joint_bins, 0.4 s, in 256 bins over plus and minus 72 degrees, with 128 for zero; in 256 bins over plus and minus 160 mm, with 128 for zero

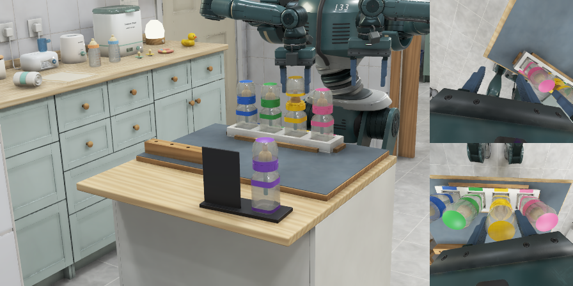R joints 103 10 -96 100 -77 84 74, 376 36 986, -1 1 -100, -25 97 2, 57. L joints 108 65 -93 125 -77 96 -103, 358 252 1023, 1 0 -100, 29 -96 0, 68. Torso joints 375. Base. Camera 2009 924 1401, -77 -56 -30, -58 81 -4

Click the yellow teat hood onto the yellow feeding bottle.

127 128 126 129 126 127 129 109 128 128 128 128 128 128 128 157 128 128 128 128
